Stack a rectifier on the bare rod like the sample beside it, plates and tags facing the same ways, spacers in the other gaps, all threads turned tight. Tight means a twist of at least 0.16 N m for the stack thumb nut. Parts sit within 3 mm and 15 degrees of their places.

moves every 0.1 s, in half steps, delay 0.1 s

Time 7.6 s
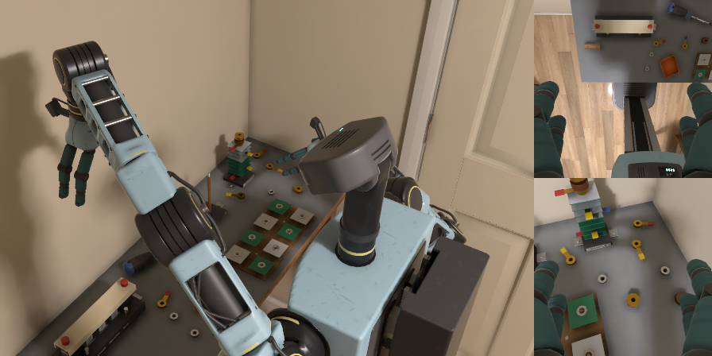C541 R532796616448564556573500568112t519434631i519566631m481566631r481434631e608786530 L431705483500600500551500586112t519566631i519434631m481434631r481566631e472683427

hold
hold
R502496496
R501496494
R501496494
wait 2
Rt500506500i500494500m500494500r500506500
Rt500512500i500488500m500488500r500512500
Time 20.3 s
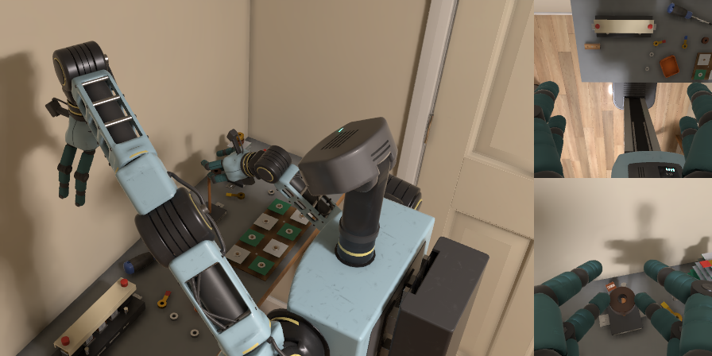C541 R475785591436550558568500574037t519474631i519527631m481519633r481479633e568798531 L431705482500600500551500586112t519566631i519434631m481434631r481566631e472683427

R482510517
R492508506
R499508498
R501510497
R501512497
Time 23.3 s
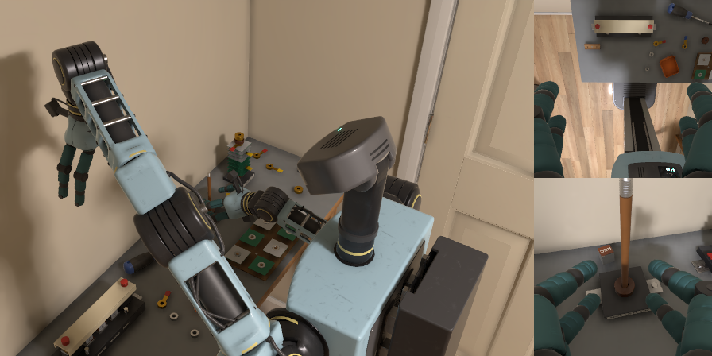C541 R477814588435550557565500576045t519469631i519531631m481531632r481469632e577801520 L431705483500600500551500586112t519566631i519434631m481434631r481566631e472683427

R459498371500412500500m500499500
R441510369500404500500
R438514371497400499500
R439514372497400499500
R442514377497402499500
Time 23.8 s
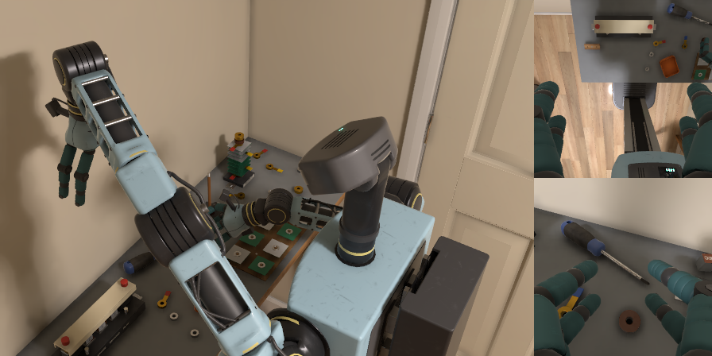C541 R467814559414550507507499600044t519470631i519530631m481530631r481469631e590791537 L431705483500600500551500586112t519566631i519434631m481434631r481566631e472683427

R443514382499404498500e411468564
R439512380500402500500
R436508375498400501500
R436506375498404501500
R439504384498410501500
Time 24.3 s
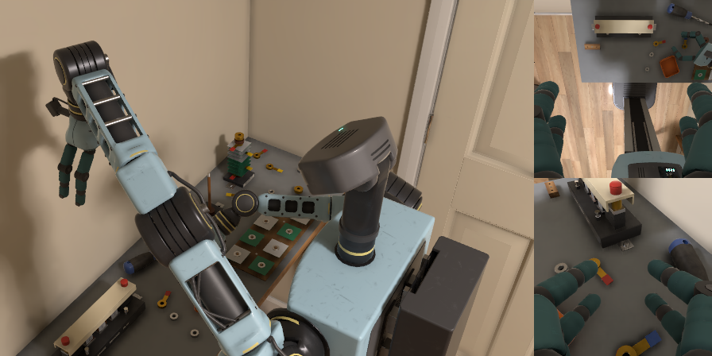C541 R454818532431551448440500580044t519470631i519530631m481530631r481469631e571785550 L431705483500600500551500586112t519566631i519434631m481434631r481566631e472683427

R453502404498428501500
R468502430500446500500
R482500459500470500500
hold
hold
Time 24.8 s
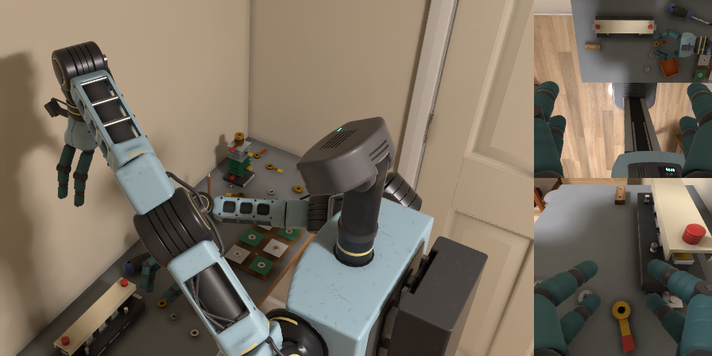C541 R446819514460550423411500547044t519470631i519530631m481530631r481469631e544784545 L430705482500600500551500586112t519566631i519434631m481434631r481566631e472683427

hold
hold
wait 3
R503500501
hold
hold
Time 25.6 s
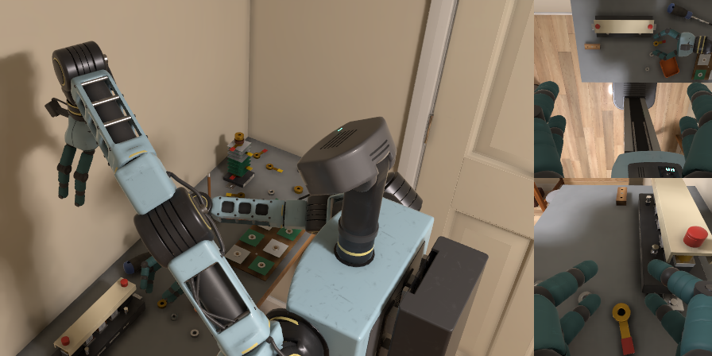C541 R446819514460550423411500546044t519470631i519530631m481530631r481469631e543784544 L431705482500600500551500586112t519566631i519434631m481434631r481566631e472683427

hold
R504514499t500505500i500495500m500495500r500505500
R507530500501502502500
R507542500t500505500i500495500m500495500r500505500
R504540499502502499500t500501500i500498500m500498500r500502500
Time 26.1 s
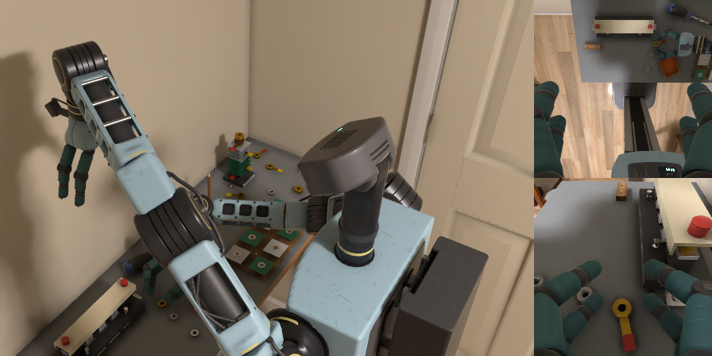C541 R446822515459550423412500547036t519474631i519527631m481526631r481473631e544784544 L431705482500600500551500586112t519566631i519434631m481434631r481566631e472683427

R503526498t500506499i500491498m500491498r500509498
Rt500502500i500498500m500498500r500503500
Rt500506499i500491498m500491498r500509498
Rt500499501i500502501m500502501r500499501
R502502499r500498501
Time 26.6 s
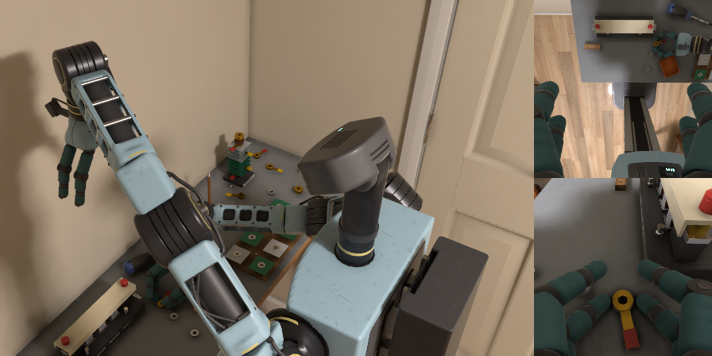C541 R447827515459550424412500547024t519479630i519519630m481520630r481480630e543785542 L431705482500600500551500586112t519566631i519434631m481434631r481566631e472683427

Ri500504501m500504501r500496501
Rt500499500m500504501r500496501
Rt500506500i500495500m500497501r500503501
hold
Rt500506500i500494500m500496500r500504500
Rt500506500i500494500m500494500r500506500
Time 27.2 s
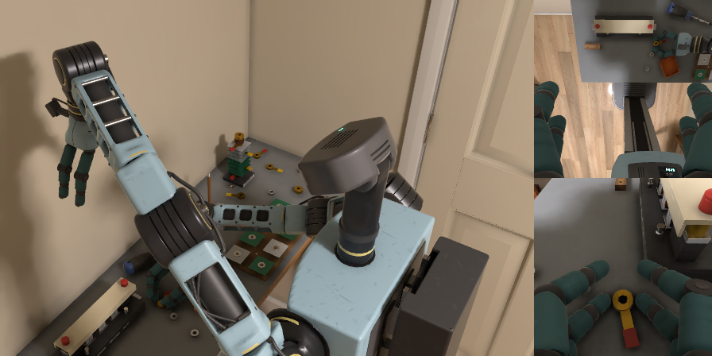C541 R447827515459550424412500547021t519482632i519519631m481520632r481480632e543785542 L431705482500600500551500586112t519566631i519434631m481434631r481566631e472683427

Rt500506500i500495500m500494500r500507500
Rt500506500i500494500m500494500
Rt500506500i500494500m500498499r500502499
Rt500506500i500494500
Rt500505500i500494500
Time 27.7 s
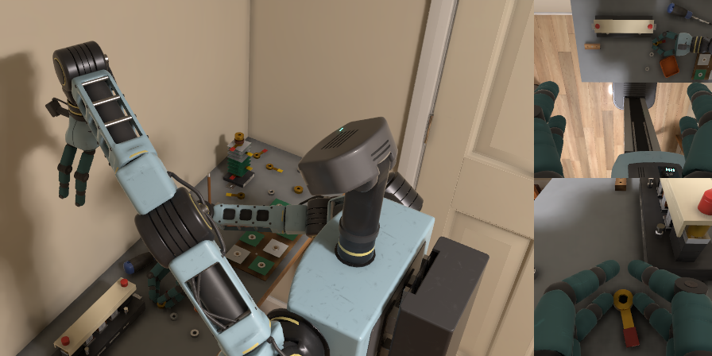C541 R447826515459550424412500547005t519490632i519511631m481518632r481482632e543785542 L431705482500600500551500586112t519566631i519434631m481434631r481566631e472683427

Ri500494499
Rt500503498i500496498m500493498r500508498
hold
Rt500503498i500496498
Ri500496498m500493498r500507498
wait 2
R502490499
R502476499500502500500
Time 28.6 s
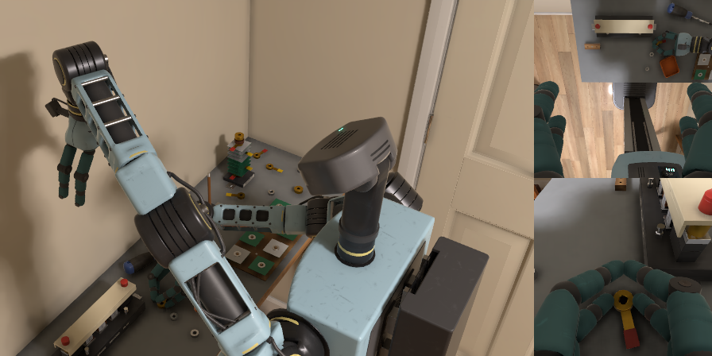C541 R447827515459550424412500547000t519494631i519507631m481517631r481483631e543785542 L431705482500600500551500586112t519566631i519434631m481434631r481566631e472683427

R501460504500514500500
R501454509500530500500
R501460519500554500500
R501470523500572500500t500502499i500497498
R500480529501584502500
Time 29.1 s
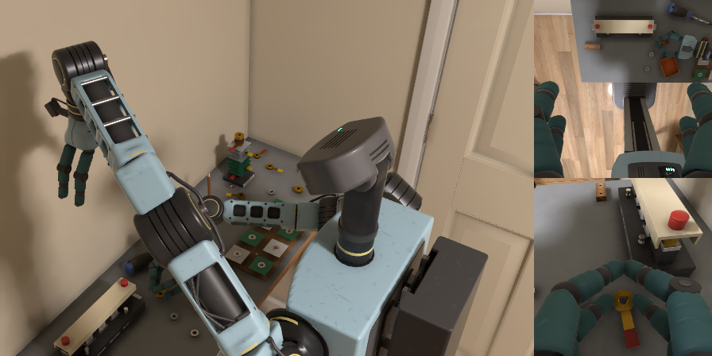C541 R446820518445551434424500565000t519494631i519507631m481517631r481483631e551786545 L431705482500600500551500586112t519566631i519434631m481434631r481566631e472683427

R500488529499588503500
R498490526499590503500
R495492525498590504500
R493492526501592504500
R494496531501592504500
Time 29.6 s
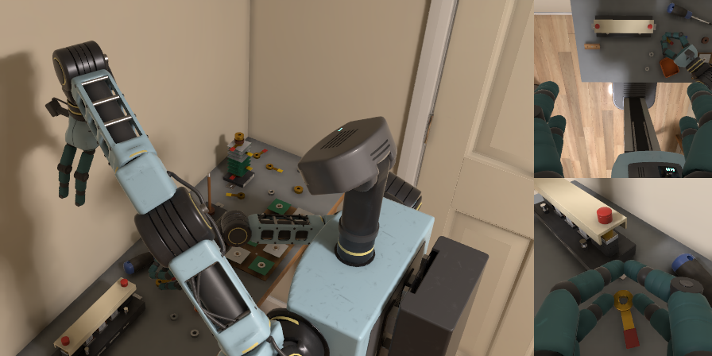C541 R445817525416551481478500598000t519495631i519508630m481517631r481483631e567792542 L431705483500600500551500586112t519566631i519434631m481434631r481566631e472683427

R496502534501590502500
R499510532500582500500
R501524526501570497500
R501536519501554497500
R501542509502534499500
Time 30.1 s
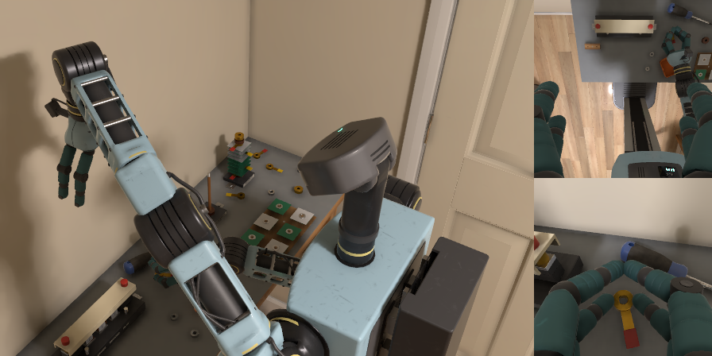C541 R444819533419550531536501593000t519495631i519508630m481517631r481483631e564803509 L431705482500600500551500586112t519566631i519434631m481434631r481566631e472683427

R501542502e488498467
R502534499e496500491
R502524499e497500499
Re497500499
hold
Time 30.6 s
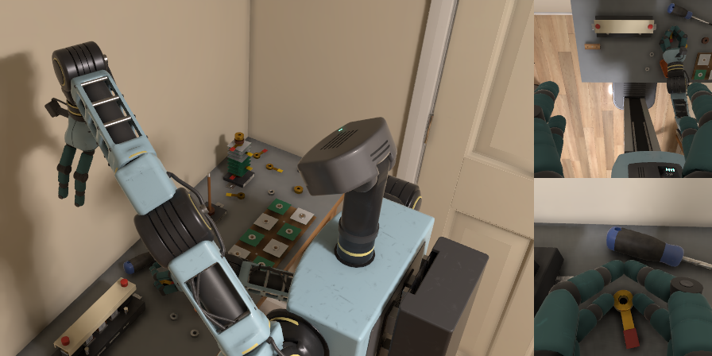C541 R444826534423549540546500589000t519495631i519508630m481517631r481483631e562804500 L431705482500600500551500586112t519566631i519434631m481434631r481566631e472683427

hold
R502500499
hold
Ri500497499
Rt500496500i500502500m500497499r500503499
Rt500487501i500511501m500503500r500497500
Rt500482501i500516501m500507500r500492500
Rt500485500i500515500m500508499r500492499
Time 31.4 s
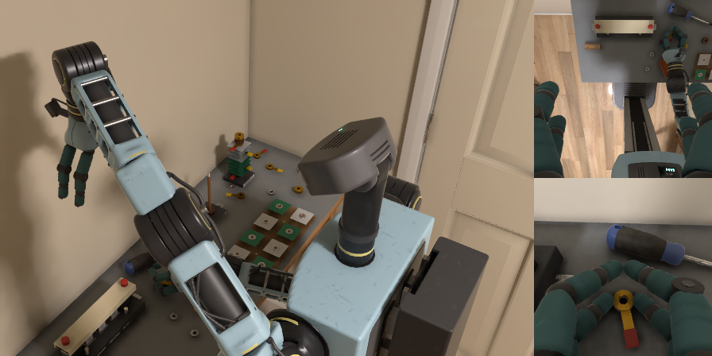C541 R443826534423550540546500589004t519490631i519510631m481518631r481482632e562803500 L431705482500600500551500586112t519566631i519434631m481434631r481566631e472683427

Ri500509500m500506500
Rm500503500
Rr500499500
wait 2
R502496499
R502478499
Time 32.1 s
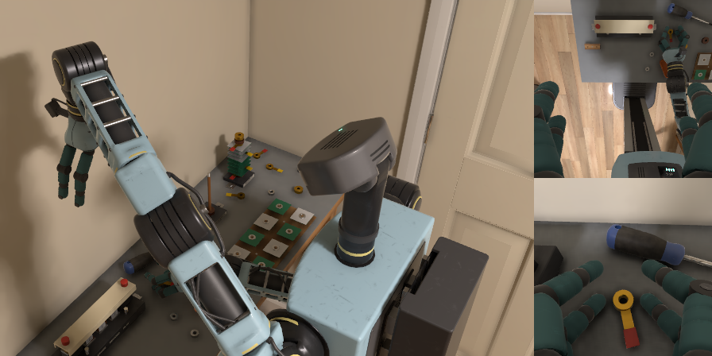C541 R443826534423550540546500589034t519475631i519525631m481525631r481475631e562803500 L431705482500600500551500586112t519566631i519434631m481434631r481566631e472683427

R502458499
R502440499
R502438499
R502454499
R502476499
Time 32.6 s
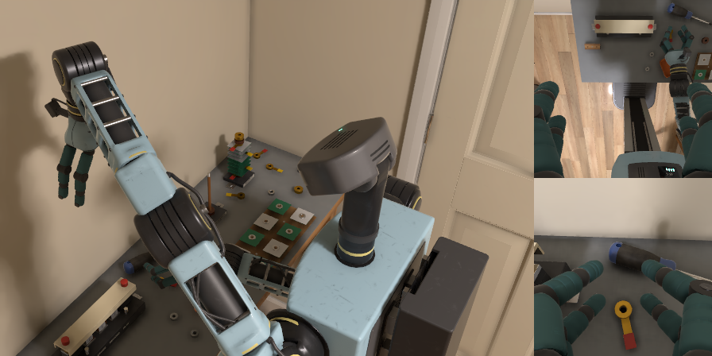C541 R444817534423550540546500589034t519475631i519525631m481525631r481475631e561803500 L431705482500600500551500586112t519566631i519434631m481434631r481566631e472683427

R502492499
hold
hold
R502502499500488500500i500499500m500499500e509502532
R501504502500472500500t500505499i500493498m500492498r500507499
R499510503500446500500t500502500i500499500m500498500r500502500
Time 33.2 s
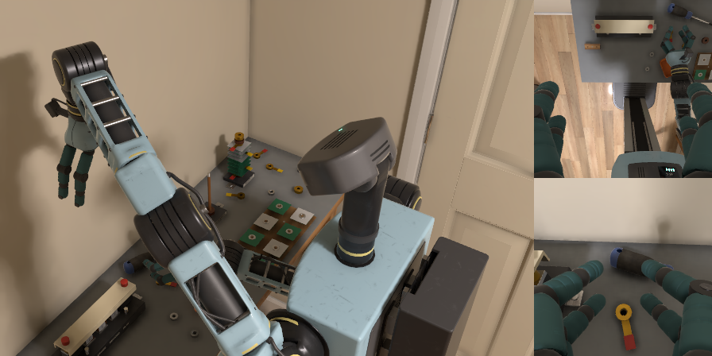C541 R443815533423550539545500589033t519475631i519525631m481525631r481475631e561803501 L431705482500600500551500586112t519566631i519434631m481434631r481566631e472683427

R501512504500426500500t500506499i500491498m500491498r500509498
R501514504500412500500t500499501i500502501m500502501r500499501
R503514505499410498500r500498501
R504512509497424499500
R506506513497446499500t500499500
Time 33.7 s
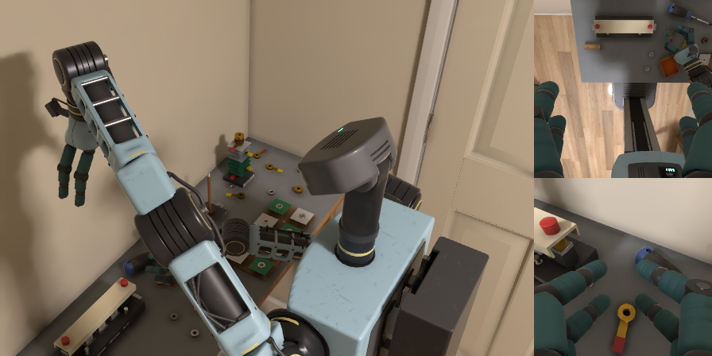C541 R443818532414550496495499600027t519478631i519521631m481521631r481479631e566797533 L431705483500600500551500586112t519566631i519434631m481434631r481566631e472683427

R504500509498468501500m500501500e491454562
hold
hold
hold
hold
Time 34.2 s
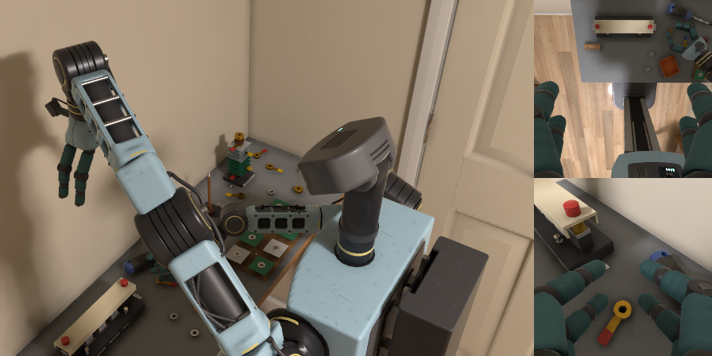C541 R443819533417550474470500595030t519477631i519523631m481523631r481477631e565788547 L431705483500600500551500586112t519566631i519434631m481434631r481566631e472683427

R499516498
R499532498
R501542497
R502540499
R502526499
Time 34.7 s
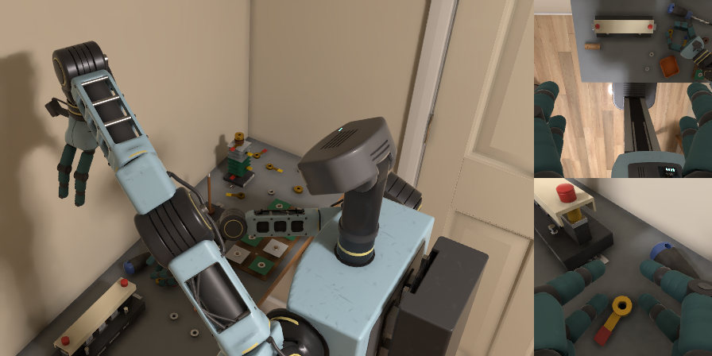C541 R443824533417550474470500595030t519477631i519523631m481523631r481477631e565788546 L431705483500600500551500586112t519566631i519434631m481434631r481566631e472683427

hold
R501502497
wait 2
Rt500505500i500495500m500495500r500505500
hold
Rt500505500i500495500m500495500r500506500
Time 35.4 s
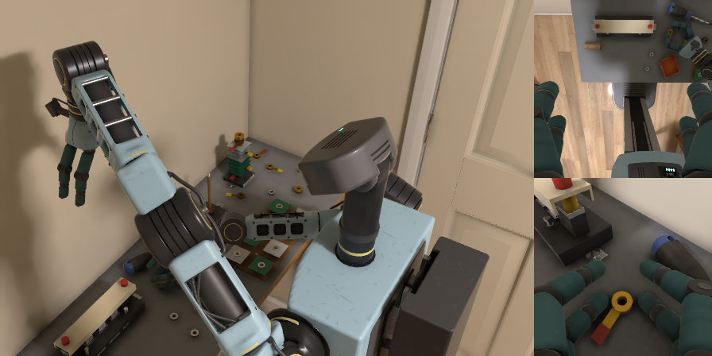C541 R443827533417550474470500595028t519478631i519522631m481523631r481477631e564789546 L431705483500600500551500586112t519566631i519434631m481434631r481566631e472683427

R502502499t500505500i500495500m500494500r500506500
Rt500505500i500495500m500494500r500506500
Rt500505500i500495500m500494500r500507500
Rt500505500i500495500m500499499r500502499
Rt500505500i500495500r500502499
